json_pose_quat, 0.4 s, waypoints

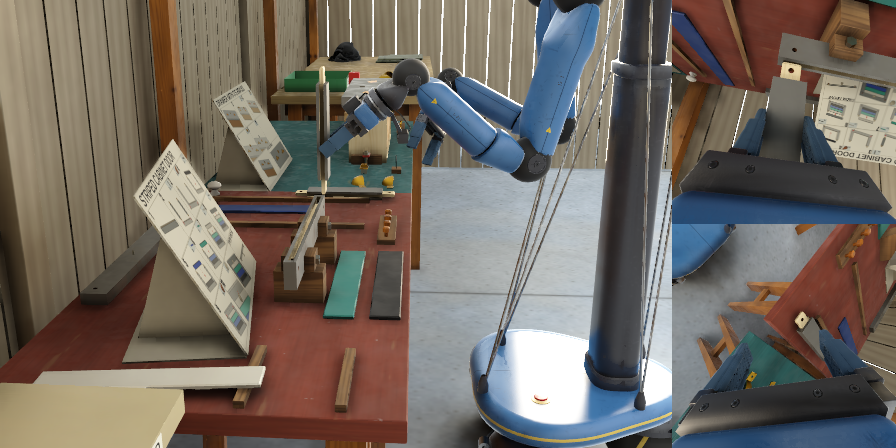R 392 -188 105, 35 48 -80, 40 69 60, 94. L 587 308 223, 76 0 -64, -1 100 0, 49. Base. Camera 404 1893 555, 10 -95 -30, -99 -10 -1
{"right": {"position": [0.392, -0.188, 0.105], "rotation": [0.111, 0.256, 0.913, 0.296], "gripper": 0.094}, "left": {"position": [0.587, 0.308, 0.223], "rotation": [0.422, -0.003, 0.907, 0.001], "gripper": 0.049}, "base": [0.000, 0.000, 0.000]}

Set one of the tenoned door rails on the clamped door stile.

{"left": {"position": [0.592, 0.308, 0.220], "gripper": 0.039}}
